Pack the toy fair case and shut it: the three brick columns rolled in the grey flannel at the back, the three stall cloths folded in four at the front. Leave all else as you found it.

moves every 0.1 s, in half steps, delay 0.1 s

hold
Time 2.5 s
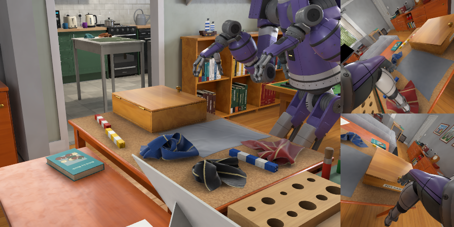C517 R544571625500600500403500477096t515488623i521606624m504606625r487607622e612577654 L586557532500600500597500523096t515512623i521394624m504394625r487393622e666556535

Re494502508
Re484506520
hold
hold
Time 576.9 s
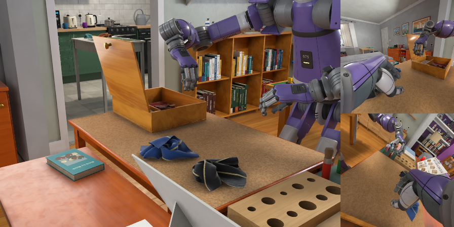C517 R516569555500600500550500414022t515528624i521565625m504566625r488567622e534534638 L578576501464576554593533515024t515473624i521434625m504434625r487434621e689560496

L506506495498498499500
L501500498
hold
hold
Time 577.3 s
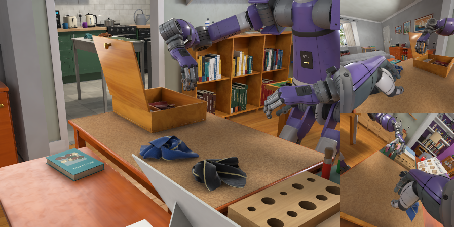C517 R516569554500600500550501414022t515528624i521565625m504566625r488567622e534534638 L580577500464577553593532516024t515473624i521434625m504434625r487434621e690559496

R501502496500506500500
R500504490499514502500
R498508484496524502500
R496508481496532502500
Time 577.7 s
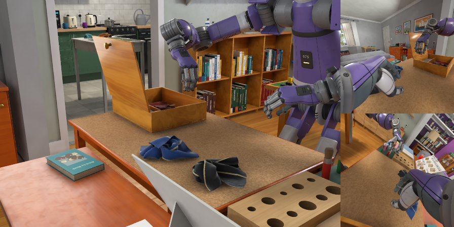C517 R516570553499600499542500409022t515528624i521565625m504566625r488567622e534535639 L580577500464577553593532516024t515473624i521434625m504434625r487434621e690559496

R497510479496534502500
R499510477495534504500
R499510477495534504500
R497510479495534504500
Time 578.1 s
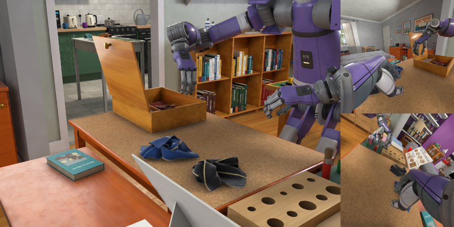C517 R516572548496600497519498402022t515528624i521565625m504566625r488567622e536537640 L580577500464577553593532516024t515473624i521434625m504434625r487434621e690559496

R497508479495534504500
R497510479494534501500
R493510478494534501500
R489514478493534503500
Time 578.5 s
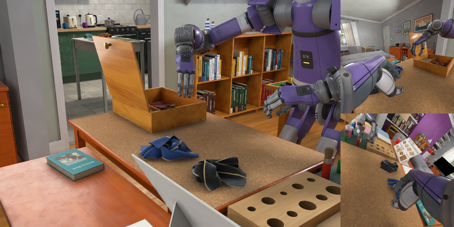C517 R514574544494600495494495400022t515528624i521565625m504566625r488567622e537540640 L580577500464577553593532516024t515473624i521434625m504434625r487434621e690559496

R482516480492534504500
R478518483492534504500
R474518482491534503500
R474520482492534502500
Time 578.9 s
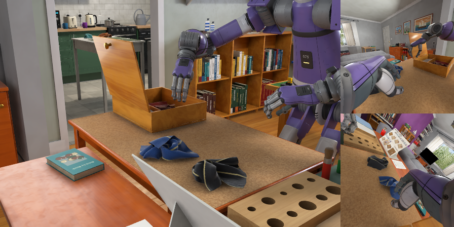C517 R510578539490599492471489405022t515528624i521565625m504566625r488567622e539544638 L580577500464577553593532516024t515473624i521434625m504434625r487434621e690559496

R474518482491532503500
R474518482491532503500e510520482
R474518482492534504500
R474520482492534504500
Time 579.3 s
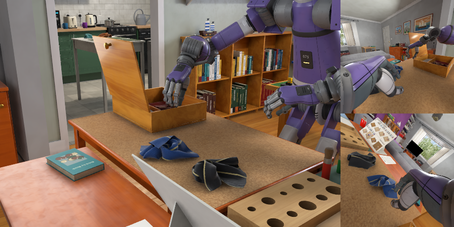C517 R504581536486598488449483416022t515528624i521565625m504566625r488567622e541548634 L580577500464577553593532516024t515473624i521434625m504434625r487434621e690559496

R475520483491532503500
R474520482491532503500
R472520481491532503500
R469522479491532503500
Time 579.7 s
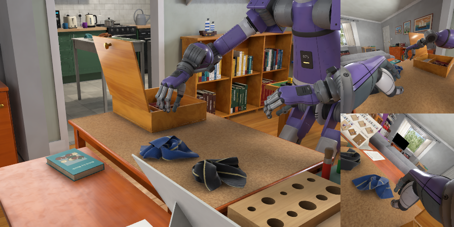C517 R498585532481597486432476431022t515528624i521565625m504566625r488567622e544554628 L580577500464577553593532516024t515473624i521434625m504434625r487434621e690559496

R461524479492528502500
R455526477493524503500
R452528475492522504500
R450532474491522503500
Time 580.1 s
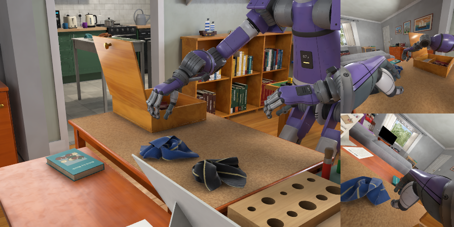C517 R489591527477596484421472446022t515528624i521565625m504566625r488567622e547558618 L580577500464577553593532516024t515473624i521434625m504434625r487434621e690559496

R448530474491520503500
R446530473491520503500
R452530475492516504500
R461530479493512503500
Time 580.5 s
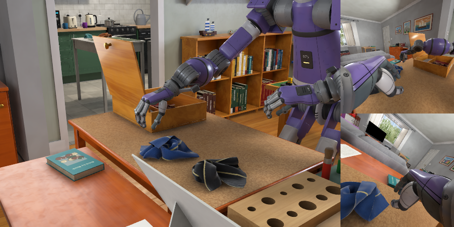C517 R479597521473594482415468459022t515528624i521565625m504566625r488567622e549558607 L580577500464577553593532516024t515473624i521434625m504434625r487434621e690559496

R470528484
R477524487
R485520490
R490514493
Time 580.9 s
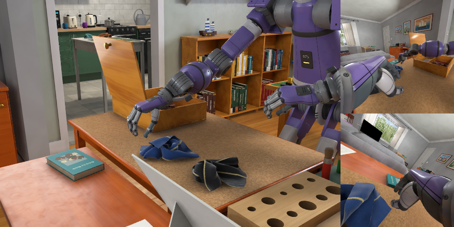C517 R474602519472594481414467462022t515528624i521565625m504566625r488567622e550556600 L580577500464577553593532516024t515473624i521434625m504434625r487434621e690559496

hold
R498502499500502500500
R500500500
hold
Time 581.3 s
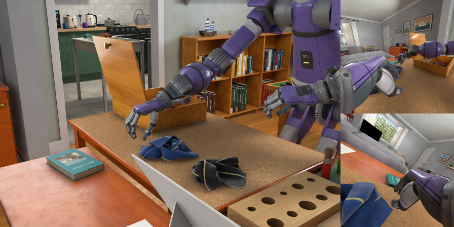C517 R473603518472594481414466463022t515528624i521565625m504566625r488567622e550555598 L580577500464577553593532516024t515473624i521434625m504434625r487434621e690559496

hold
R500504500
R500508500
R500514500
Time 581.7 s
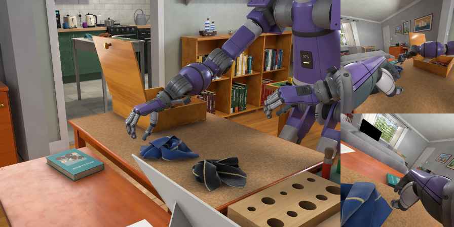C517 R473604518472594481413467463022t515528624i521565625m504566625r488567622e550555598 L580577500464577553593532516024t515473624i521434625m504434625r487434621e690559496

R500518500
R498522499
R498520499
R500516500
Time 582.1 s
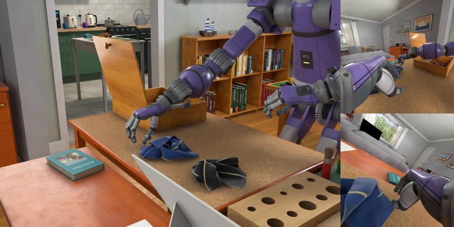C517 R473608518472594481413467463022t515528624i521565625m504566625r488567622e551555596 L580577500464577553593532516024t515473624i521434625m504434625r487434621e690559496

R500512500
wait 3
R500502500
hold
R498504499t499499501
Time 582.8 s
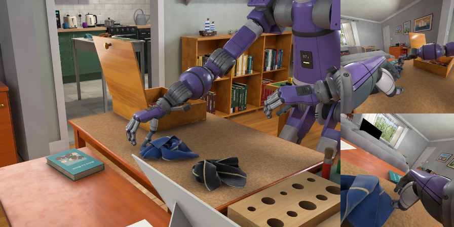C517 R473610518472594481413466463022t515528624i521565625m504566625r488567622e551555595 L580577500464577553593532516024t515473624i521434625m504434625r487434621e690559496

hold
R500502500
hold
hold
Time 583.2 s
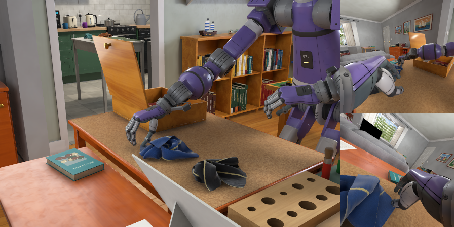C517 R473610518472594481413467463021t515529624i521565625m504566625r488567622e551555595 L580577500464577553593532516024t515473624i521434625m504434625r487434621e690559496

Rt500497500
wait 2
R503504502t500496501
R508504506
R517504511
R525508517t500495501
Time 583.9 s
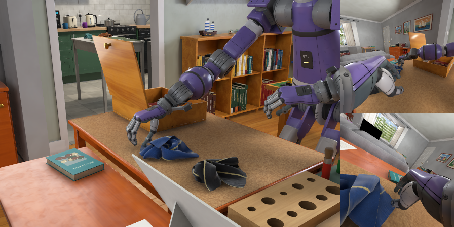C517 R475610519472594481414466463021t515529624i521565625m504566625r488567622e552557597 L580577500464577553593532516024t515473624i521434625m504434625r487434621e690559496

R530510520
R531512521t499494501
R531514521
R531516521t499491501
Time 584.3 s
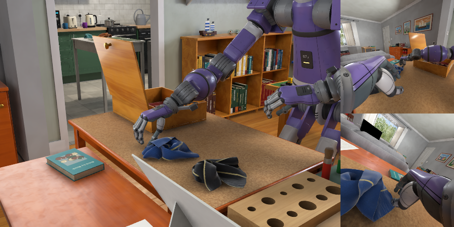C517 R481610522471594480414466463018t516533623i521565625m504566625r488567622e554562605 L580577500464577553593533516024t515473624i521434625m504434625r487434621e690559496

R531516521t498489502
R533516522t498487502
R533516522t498485503
R533518522t498483503
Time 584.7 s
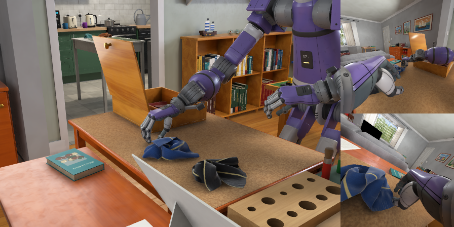C517 R487611526471594480414466463015t516535622i521565625m504566625r488567622e557566611 L580577500464577553593533516024t515473624i521434625m504434625r487434621e690559496

R533518522t497481504
R535518524503500499500t497479504
R535520524t497478504
R535522524t497476503
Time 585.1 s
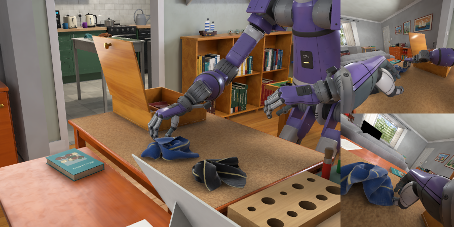C517 R493611530471594480414465463015t516535623i521565625m504566625r488567622e560569617 L580577500464577553593533516024t515473624i521434625m504434625r487434621e690559496

R535522524t497475503
R535522526t496473503
R535522526t496472503
R536524525t496471503
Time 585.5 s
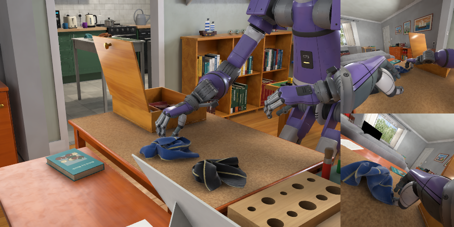C517 R499611534471593480414465463016t516534623i521565625m504566625r488567622e564572622 L580577500464577553593533516024t515473624i521434625m504434625r487434621e690559496

R536524525t496470503
R535524526t496468502
R537526527t496467502
R538526526t496467502
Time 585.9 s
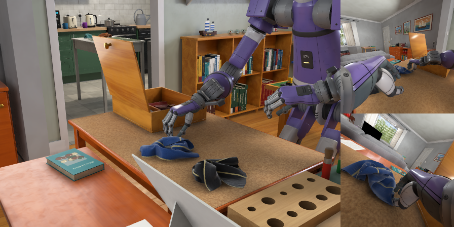C517 R506610538471593480414465463018t515532623i521565625m504566625r488567622e567574628 L580577500464577553593533516024t515473624i521434625m504434625r487434621e690559496

R538526526t496467502
R536526525
R535528524t497468501
R530528520t497468500
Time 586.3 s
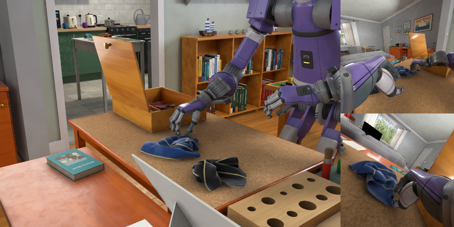C517 R512610541471593480414465463020t515530624i521565625m504566625r488567622e571575632 L580577500464577553593533516024t515473624i521434625m504434625r487434621e690559496

R520528516
R512526511t499491501r500495500
Rt500505499i500496499m500497499r500494500
Rt501516496i499491497m500495498
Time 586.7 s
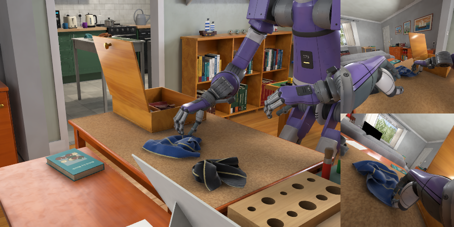C517 R515611543471594480414466463017t515533622i521565625m504565625r488563622e573576634 L580577500464577553593533516024t515473624i521434625m504434625r487434621e690559496

Rt502520494i499487496m500493498
R497498498500500500500t501512496i499492497m500496498r500501500
R498494499t499494502i500503501m500503501r500505500
R500494500t499480505i501511502m500509502r500509500
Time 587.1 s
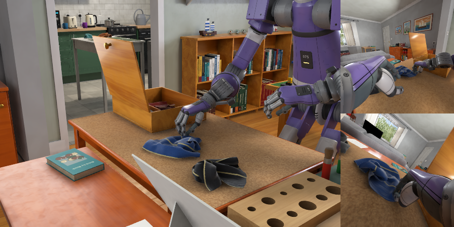C517 R515611543472594481414466463000t516547618i520558623m504560623r488562622e573576634 L579577500464577553593533516024t515473624i521434625m504434625r487434621e690559496

R502492501t499476506i501513503m500511503r500509500
R500480500502498501500m500507501
R502480501504492501500t499486503
R502480501507484497500i500501500
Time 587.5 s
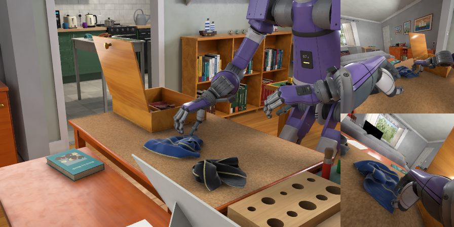C517 R515608543472594481415467460031t515524624i521570626m504570625r488571622e572575635 L580577500464577553593533516024t515473624i521434625m504434625r487434621e690559496

R502482501509476497500t500499500
R503484499511472498500
R503486499512470496500
R504486498511466495500t500501500
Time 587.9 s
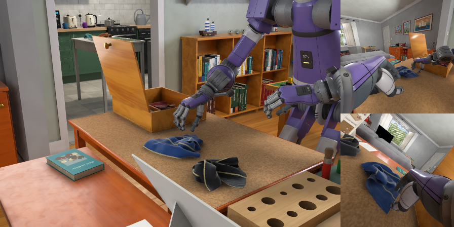C517 R516605543477596484423472443033t515522625i521570625m504570625r488571622e564570639 L580577500464577553593533516024t515473624i521434625m504434625r487434621e690559496

R503484499512466496500
R503486499512466496500
R503486499513466495500
R503486499513466495500
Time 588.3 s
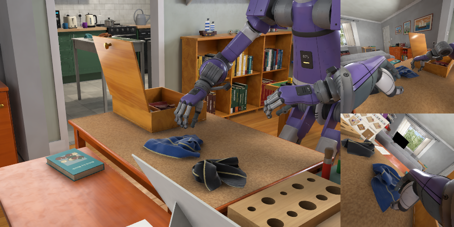C517 R517602543483598488439480423032t515523625i521570625m504570625r488571622e555563642 L580577500464577553593533516024t515473624i521434625m504434625r487434621e690559496

R503486499511466495500
R504488498511466495500
R504492498511466495500
R503496495508466496500e468464498
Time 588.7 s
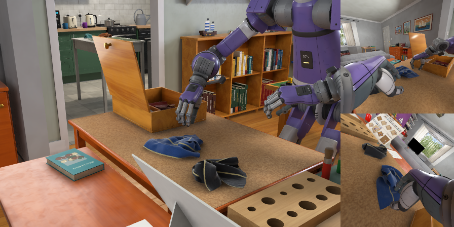C517 R518600543488599492459488409032t515523625i521570625m504570625r488571622e548555642 L580577500464577553593532516024t515473624i521434625m504434625r487434621e690559496

R503500495506466495500
R501502496505466496500
R503504495505464496500
R503502495505464496500
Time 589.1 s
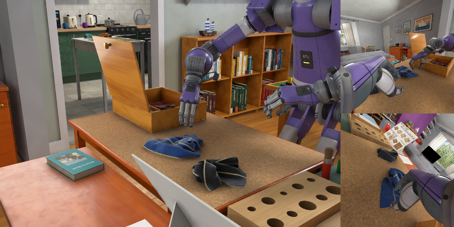C517 R518600542493600494483493402032t515523625i521570625m504570625r488571622e543550641 L580577500464577553593532516024t515473624i521434625m504434625r487434621e690559496

R503502495506466495500
R502502494506466495500
R502502494505464496500
R502502494505464496500
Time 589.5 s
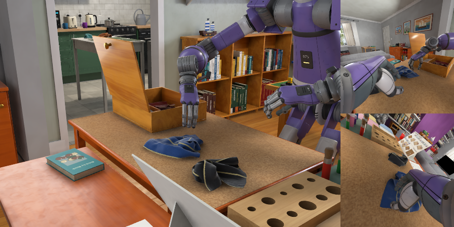C517 R519600541497600497508497400032t515523625i521570625m504570625r488571622e540547636 L580577500464577553593532516024t515473624i521434625m504434625r487434621e690559496

R503502495505464496500
R503502495505468496500
R502502497504474498500
R502502497503484499500
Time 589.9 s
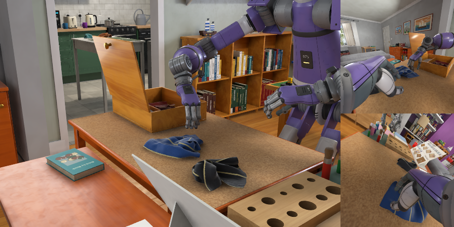C517 R519601540500600500530500405032t515523625i521570625m504570625r488571622e539546630 L580577500464577553593532516024t515473624i521434625m504434625r487434621e690559496

hold
hold
hold
R500506500500502500500
R503512499500504500500
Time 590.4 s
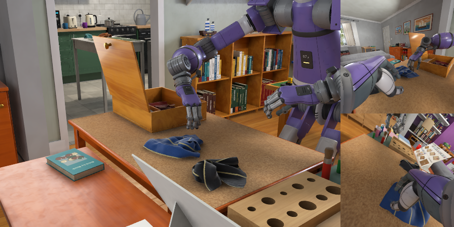C517 R520601540500600500532500405032t515523625i521570625m504570625r488571622e538546629 L580577500464577553593532516024t515473624i521434625m504434625r487434621e690559496

R506518499500506500500
R507522497500508500500
R507526497500510500500
R507526497500508500500
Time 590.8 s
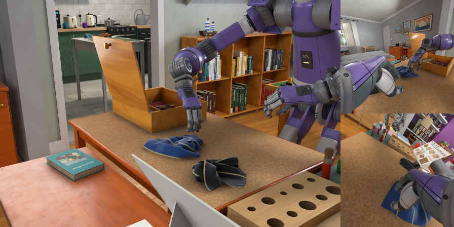C517 R521605540500600500528500404032t515523625i521570625m504570625r488571622e540548629 L580577500464577553593532516024t515473624i521434625m504434625r487434621e690559496

R506522499498506499500
R503518499
R501516498500502500500
R501514498
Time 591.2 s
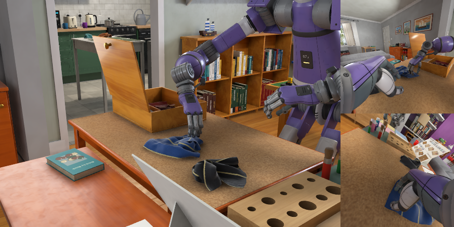C517 R521609539500600500524500403032t515523625i521570625m504570625r488571622e541550629 L580577500464577553593532516024t515473624i521434625m504434625r487434621e690559496

R500510500
R500508500
R500504500
hold
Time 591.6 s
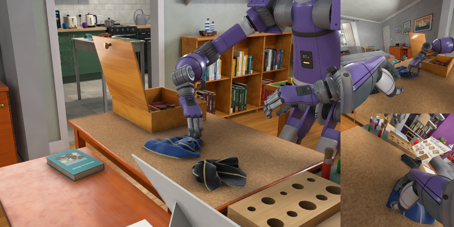C517 R522611539500600500524500403032t515523625i521570625m504570625r488571622e541551629 L580577500464577553593532516024t515473624i521434625m504434625r487434621e690559496

hold
R500502500
R500504500
R500506500
hold
hold
Rt500501499
R500506500
hold
Rt500501500
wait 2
Rt500504500i500496500m500496500r500495500
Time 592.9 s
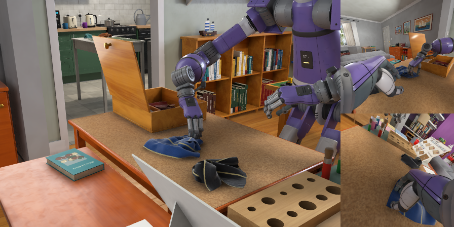C517 R522611539500600500524500403032t515523624i521570625m504570625r488571622e542551628 L580577500464577553593532516024t515473624i521434625m504434625r487434621e690559496

hold
Ri500496500m500496500r500495500
Rt500503500i500495500m500496500r500495500
Rt500503500m500496500r500495500
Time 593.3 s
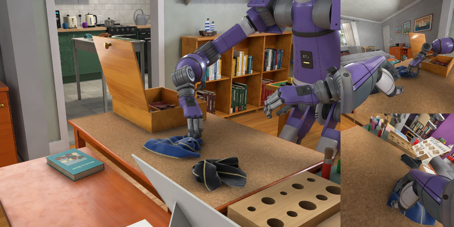C517 R522611539500600500524500403024t515527624i521566625m504565625r488565622e542551628 L580577500464577553593532516024t515473624i521434625m504434625r487434621e690559496

Rt500503500i500495500m500496500r500495500
Rt500503500i500495500m500495500r500495500
R501508503t500504500i500495500m500496500r500495500
Ri500495500m500495500r500494500
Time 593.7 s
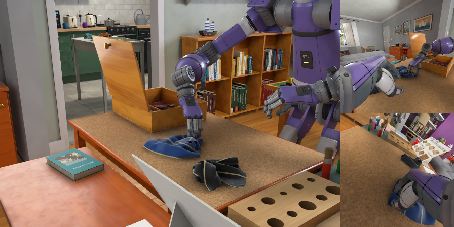C517 R522611539500600500524500403015t515530624i521560625m504560625r488559622e542551628 L580577500464577553593532516024t515473624i521434625m504434625r487434621e690559496

R501506503t500504500i500495500m500495500r500494500
Rt500504500i500495500m500495500r500494500
Rt500504500i500495500m500495500r500494500
Rt500505500i500494500m500495500r500494500
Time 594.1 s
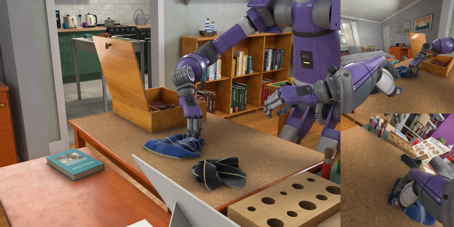C517 R522611539500600500524500403007t515533624i521555626m504555625r487552622e542551628 L580577500464577553593532516024t515473624i521434625m504434625r487434621e690559496

Rt500505500i500494500m500495500r500495500
Rt500506500i500494499m500494500
Rt500507499i500495498m500494499
Rt500503499i500497499m500499499
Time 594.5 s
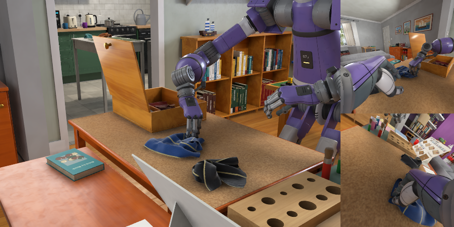C517 R522611539500600500524500403000t515535625i522550626m504550626r487547622e542551628 L580577500464577553593533516024t515473624i521434625m504434625r487434621e690559496

R499506502t501514496i499491497m500496498
Rt502524491i498485494m501494496
Rt504531486i497481491m501491495
hold
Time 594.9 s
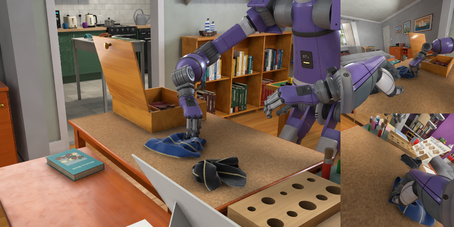C517 R521611539500600500524500403000t516537625i524548625m505550626r487547622e541551628 L580577500464577553593532516024t515473624i521434625m504434625r487434621e690559496

Rt503531486m500490495
hold
hold
hold
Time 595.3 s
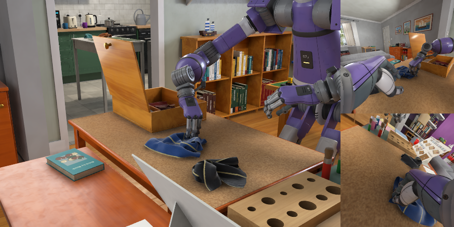C517 R521611539500600500524500403000t514537625i521549625m503549625r487547622e542551628 L580577500464577553593533516024t515473624i521434625m504434625r487434621e690559496

hold
hold
R500506500
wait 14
R500500500
R501496503
R501492503
R500486500
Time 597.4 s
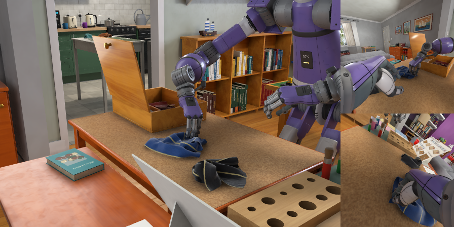C517 R522610539500600500524500403000t514537625i521549625m503549625r487547622e541550629 L579577500464577553593532516024t515473624i521434625m504434625r487434621e690559496

R500482500
R500480500
R503480499
R506478499
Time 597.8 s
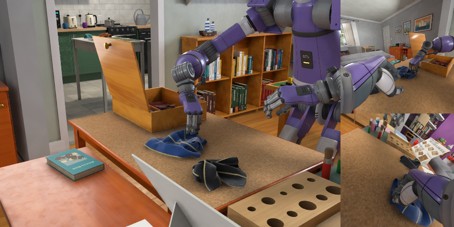C517 R522606539500600500524500403000t514537625i521549625m503549625r487547622e541549630 L580577500464577553593532516024t515473624i521434625m504434625r487434621e690559496

R508476498
R508474498
R511472498
R511472498
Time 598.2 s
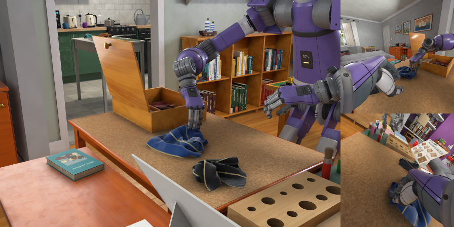C517 R524601539500600500524500403000t514537625i521549625m503549625r487547622e540548631 L580577500464577553593532516024t515473624i521434625m504434625r487434621e690559496

R509476497
R506484499
R503492499
R502498501
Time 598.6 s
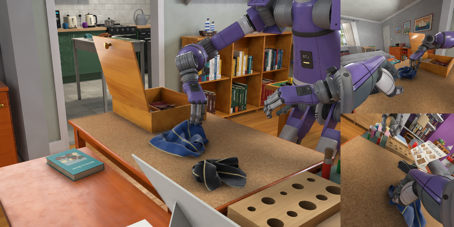C517 R525597539500600500524500403000t514537625i521549625m503549625r487547622e539546631 L580577500464577553593532516024t515473624i521434625m504434625r487434621e690559496

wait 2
R500500500
hold
R501494498500502500500
R503482495498504499500
R507468493496508499500
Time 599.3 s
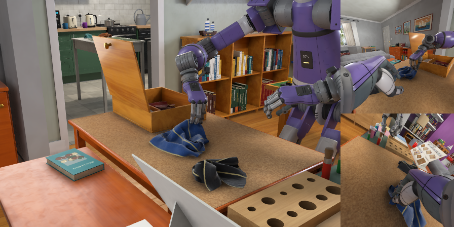C517 R525597539500600500523500403000t514537625i521549625m503549625r487547622e539546632 L580577500464577553593532516024t515473624i521434625m504434625r487434621e690559496

R510456490494510498500
R513450487493512500500
R512446486493514500500
R512446486494514498500
